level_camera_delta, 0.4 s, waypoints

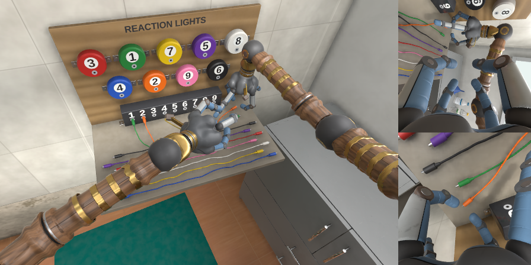R 212 775 834, -4 100 4, -65 -6 76, 38, tips 0 -29 162, 143 0 160, 0 29 163, -146 0 157. L 99 584 545, 58 34 74, -40 -67 62, 55, tips 0 38 179, 37 0 179, 0 -37 179, -37 0 178. Base. Camera 821, 3 77 64, 100 -4 0

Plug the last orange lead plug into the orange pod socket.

R500503502501500500501t500500500i503500498m500500500r500500500 L500500500500500500501i500500500m500499499r499500500 B500500500
